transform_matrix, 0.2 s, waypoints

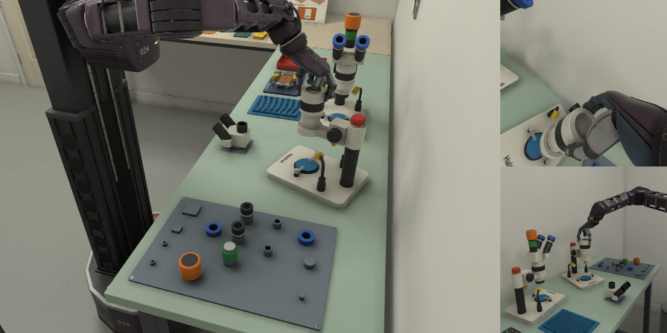R 571 -40 237, 0 0 -100, 100 -4 0, 50, tips 13 7 105, 20 70 105, 5 71 105, -9 36 47, -18 36 42. Base. Camera 673 -917 651, -23 78 -59, 96 29 0
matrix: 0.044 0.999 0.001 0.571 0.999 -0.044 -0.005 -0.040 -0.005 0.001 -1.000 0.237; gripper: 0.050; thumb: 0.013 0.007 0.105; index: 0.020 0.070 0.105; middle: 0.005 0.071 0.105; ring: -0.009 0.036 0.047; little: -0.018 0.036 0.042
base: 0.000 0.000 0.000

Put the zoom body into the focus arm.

matrix: 0.044 0.999 0.002 0.571 0.999 -0.044 -0.005 -0.040 -0.005 0.002 -1.000 0.235; gripper: 0.036; thumb: 0.014 0.035 0.100; index: 0.019 0.056 0.104; middle: 0.005 0.057 0.102
